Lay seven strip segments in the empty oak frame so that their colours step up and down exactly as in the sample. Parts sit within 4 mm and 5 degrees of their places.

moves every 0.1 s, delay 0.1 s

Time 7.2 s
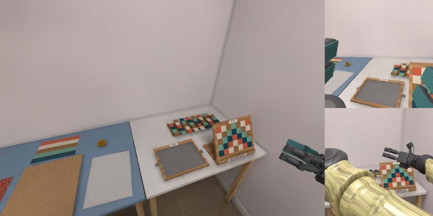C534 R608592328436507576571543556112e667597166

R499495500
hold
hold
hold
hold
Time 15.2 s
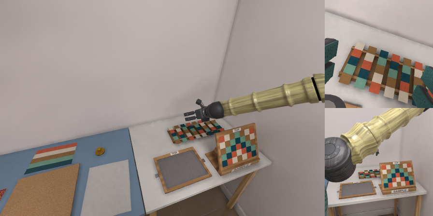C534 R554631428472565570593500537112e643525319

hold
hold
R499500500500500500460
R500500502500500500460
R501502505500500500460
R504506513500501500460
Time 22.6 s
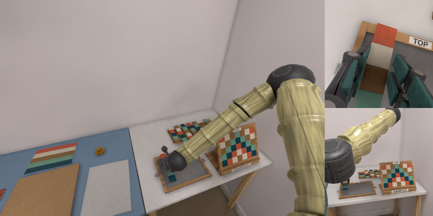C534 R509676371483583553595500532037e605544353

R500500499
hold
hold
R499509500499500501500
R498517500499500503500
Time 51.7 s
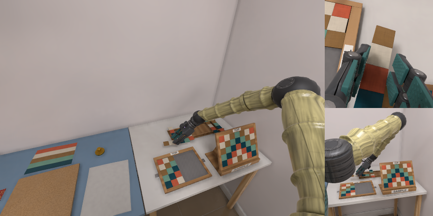C534 R526678417438577484474499597037e613553352

R502500468499460500500e479506510
R505500468499460500500e477503510
R506500468499460499500e474500510
R507501468499460499500e473498509
R508502468499460499500e472495508
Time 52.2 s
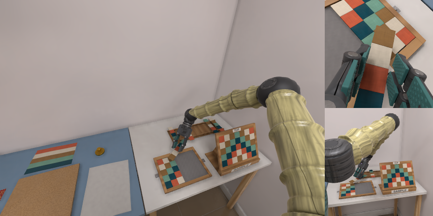C534 R528678400465577447416499554037e602555356

R509504469500460499500e473494507
R510506471500461499500e474493506
R510507474499465499500e476494505
R508507479499471499500
R505505487500481500500
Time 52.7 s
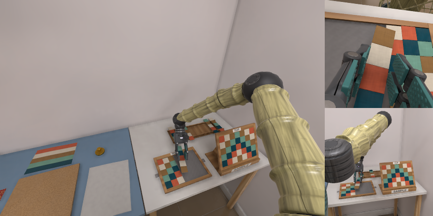C534 R534681384509577437401500486037e590551360

R502503493500491500500
R501501497500497500500
hold
hold
R499500500
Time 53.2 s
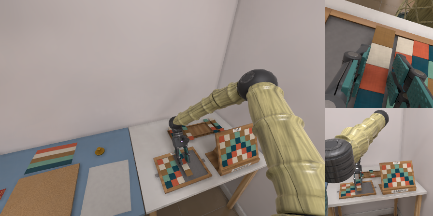C534 R535682380520577440405500468037e586550360

hold
hold
R498506497500500503500
R497512495500500506500
R497513494500500507500
R498511495501501506500
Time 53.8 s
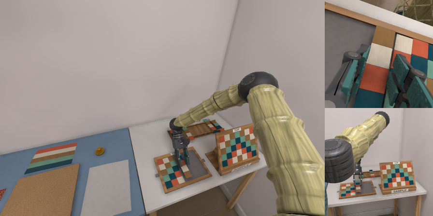C534 R535686379516578439405494468037e588552360

R498508496
R499504496500500501500
R500502495
R501502495499500500500e504504500
R501501497498500500500
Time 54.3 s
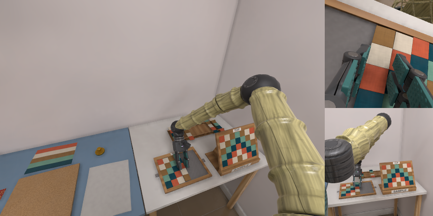C534 R534689376512579440406491468037e590554360

R500501499498500499510
R499501500499500499508
hold
hold
hold
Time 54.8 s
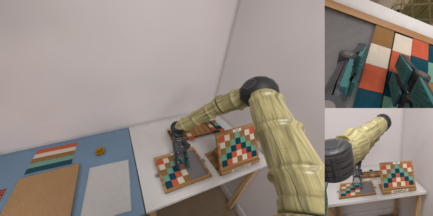C534 R534690376513577438406491469045e591556360

R499500500
R497500499
R495500499
R494500499
R496500499
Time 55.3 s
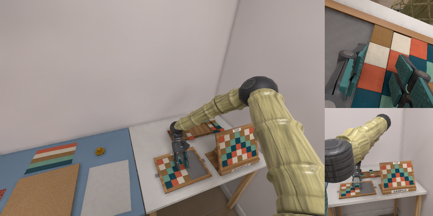C534 R533690376513577438406491469045e590556361

hold
hold
R500500500
R501498500
R501494500
R501490500
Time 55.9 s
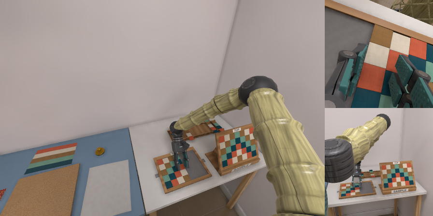C534 R533689376513577438405491469045e589556361

R500485502500502500500
R499480505500505500500
R498480511500512500500e515493494
R497484516500521500500e520499494
R497491520502529499500e524498492
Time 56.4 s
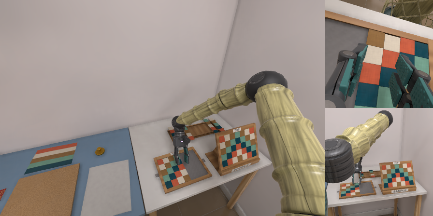C534 R533680379505578437402491482045e593550359

R496497522505534499500e525496491
R494500523508536498500e524493490
R494500524509536497500
R494501524509536496500
R494501524508537494500
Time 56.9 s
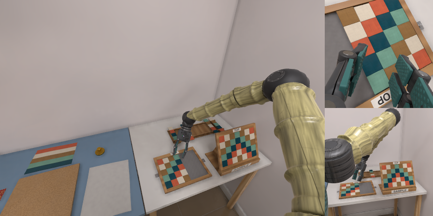C534 R530679392472585455410493543045e604547354

R493500526507537494500e497480495
R493500528506536494500e491481497
R494501529503536495500
R495500530501536498500
R497500530500536501500
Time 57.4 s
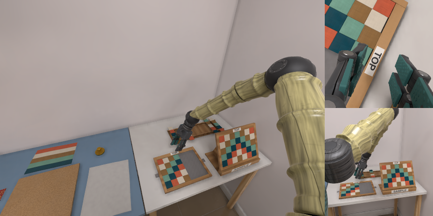C534 R526679407460591486458496590045e601538352

R499499530499536504500
R500499530500536508500
R500499529501536510500
R502499528502536512500
R502499527504535513500
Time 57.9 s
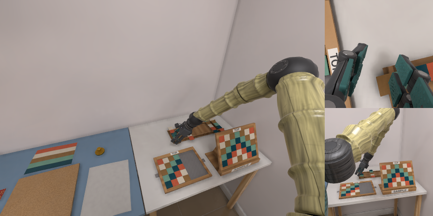C534 R526678423449585515524497597045e603538352

R503500526507535513500
R502500526508536512500
R502501524509536510500e521530498
R501500523509535508500
R499500520507531505500
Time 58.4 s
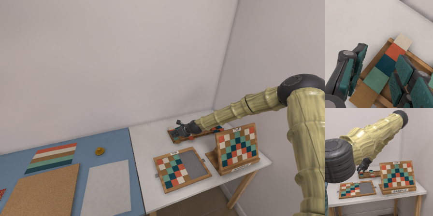C534 R527678438457570558580499561045e616550349

R499501516505525503500
R499501510503516501500
R500500505502509500500
hold
R499500500500501500500
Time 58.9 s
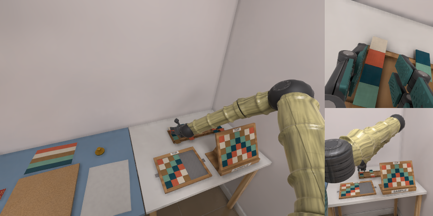C534 R528678444476564573595500531045e612556353

R499500500
hold
hold
hold
R498508503
R496517506
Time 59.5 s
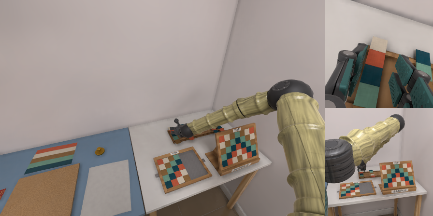C534 R528678444477564573595500531045e612556353

R495519507
R497514507e493513505
R498511504e494510504
R498507502e498508502
R499504501e499504501
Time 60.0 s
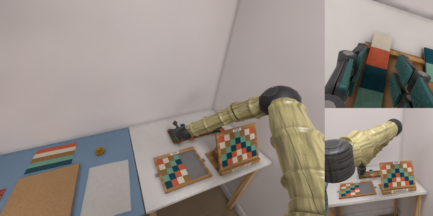C534 R526687447477564573595500530045e608564356

Re501503500
R499500500
R499500499501500500487
hold
hold
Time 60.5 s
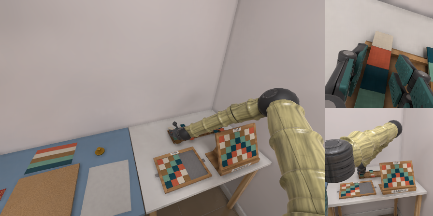C534 R526688448477564573595500531044e609566356

hold
hold
R500499500500500500493
R500499500500500500504
hold
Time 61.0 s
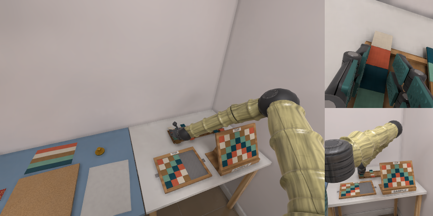C534 R526688448477564573595500531037e609566356

hold
hold
hold
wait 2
R500495500
R500489499e498486499
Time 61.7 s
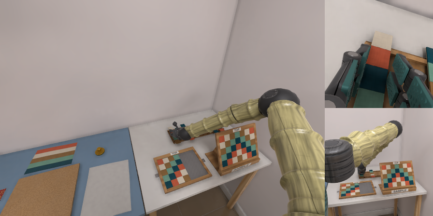C534 R526688448477564573595500531037e609566356

R500481498499498500500e500479497
R500475495498495499500e503472494
R502473491495487498500e501461492
R502475486491479496500e494451491
R502482482488472493500
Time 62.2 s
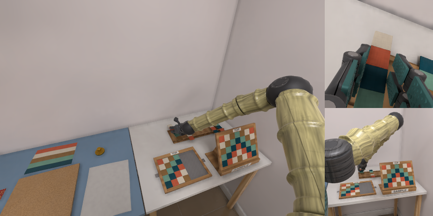C534 R526676445468568566590499544037e610553353

R502489480487467490500
R503495478488465489500
R503499476491464489500
R504500475494464491500
R505500474496464494500e501501500
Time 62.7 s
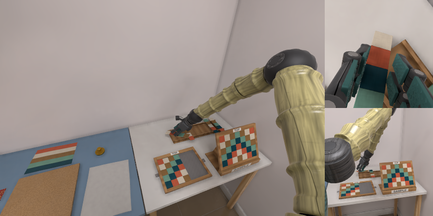C534 R528672433453584526546499589037e598532351

R505501472498463497500
R506501472499463500500
R507500473499464503500
R508500473498464506500
R509501473497463507500
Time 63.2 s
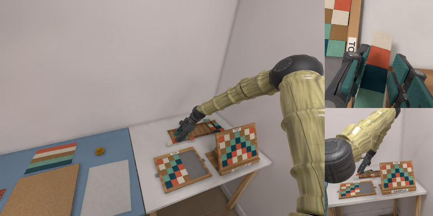C534 R531672418448585490480499598037e604536351

R510500474496463508500
R509500475494464508500e503527507
R509500476493464507500e495527510
R509501476492463506500
R509502477492463505500
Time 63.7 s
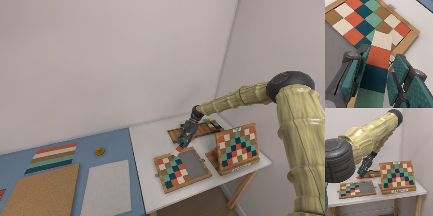C534 R537672404457575450423499564037e608549353

R508506478492464503500
R507511478493464502500
R507515477494463500500e466514513
R507517478495464499500
R506517480497468499500
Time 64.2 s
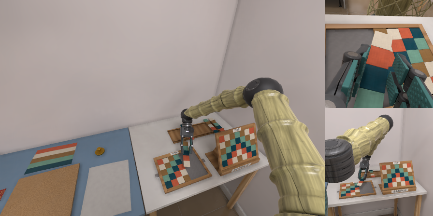C534 R541677392498566425400499501037e594557360

R504514484498474500500
R502509490499483500500
R501505494500491500500
hold
hold
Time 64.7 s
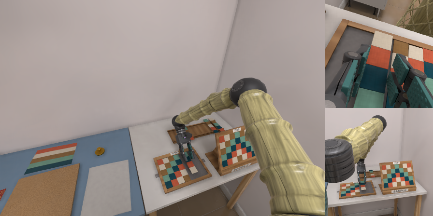C534 R543683385524565427405499468037e582558362

hold
R499506496500500503500
R499512493500500506500e512509499
R499513492500500506500e514509498
R499510493501500505500
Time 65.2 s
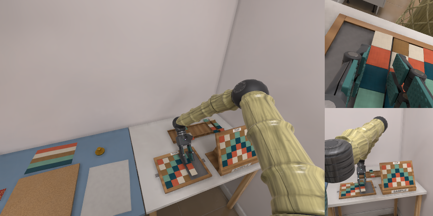C534 R543686384521566427406494468037e585560362

R499507494501500503500
R499504495
R500502495
R501501495499500500500
R501502497498500499500
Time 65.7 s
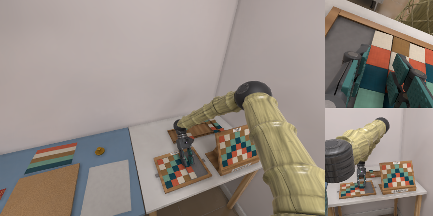C534 R543689381518567428406490467037e588561362

R500502500497500499510
R500501500498500499508
R500501500
hold
hold
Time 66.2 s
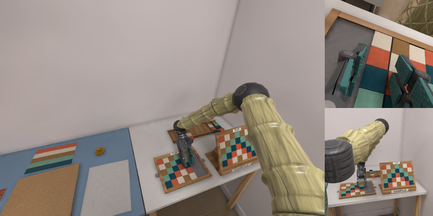C534 R543689381519564426406491468045e586563363

R498501499
R497501499
R495501499
R493501498
hold
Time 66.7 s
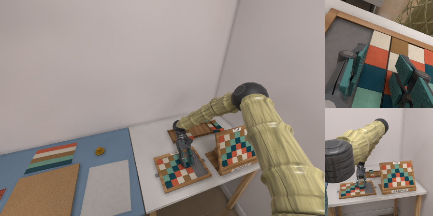C534 R542689380519565426406491468046e586563363

hold
hold
R500500500
R502499500
R502495500
R501490501
